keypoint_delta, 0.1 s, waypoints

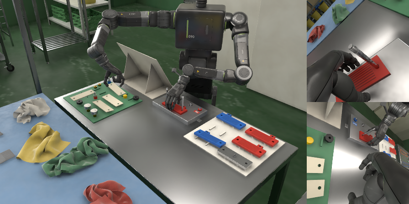R -240 788 1466, -8 96 -27, 98 13 16, 40, tips 15 9 118, 15 85 117, 6 43 74, -10 40 66, -21 39 60. L 99 921 1465, 0 100 -2, 77 1 64, 69, tips 16 -4 125, 21 -88 126, 4 -88 126, -13 -88 122, -27 -89 109. Base. Camera 968, -1 52 85, 100 2 0

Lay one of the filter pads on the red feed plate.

R459545554536517529508503575t500499500i500500500m500500500r500500500l500500500 L500410500497500497503500503t500499500m500499500r500499500l500499500 B500500500
